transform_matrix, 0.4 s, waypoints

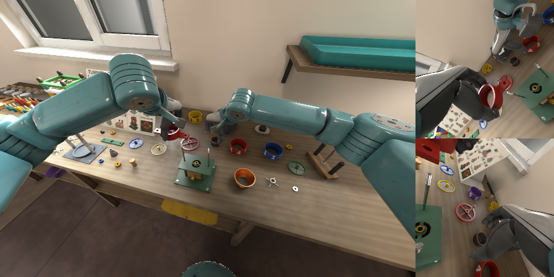R 579 -25 126, -1 0 -100, 86 50 -1, 66, tips 15 6 124, 24 88 126, 6 87 125. L 501 119 231, 5 20 -98, -97 26 0, 54, tips 15 -10 125, 25 -78 125, 7 -78 125. Base. Head 0 45. Camera 166 0 524, 71 0 -71, 0 -100 0
right matrix: -0.503 0.864 -0.005 0.579 0.864 0.503 -0.002 -0.025 0.001 -0.005 -1.000 0.126; gripper: 0.066; thumb: 0.015 0.006 0.124; index: 0.024 0.088 0.126; middle: 0.006 0.087 0.125
left matrix: -0.254 -0.966 0.055 0.501 -0.944 0.260 0.205 0.119 -0.212 0.000 -0.977 0.231; gripper: 0.054; thumb: 0.015 -0.010 0.125; index: 0.025 -0.078 0.125; middle: 0.007 -0.078 0.125
base: 0.000 0.000 0.000
head: 0.001 0.785

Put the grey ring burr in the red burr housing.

right matrix: -0.495 0.869 0.002 0.656 0.869 0.495 -0.002 -0.045 -0.003 0.001 -1.000 0.071; index: 0.024 0.087 0.126
left matrix: -0.254 -0.966 0.054 0.501 -0.944 0.260 0.204 0.119 -0.212 0.001 -0.977 0.231; gripper: 0.039; thumb: 0.015 -0.021 0.123; index: 0.024 -0.071 0.124; middle: 0.006 -0.073 0.124
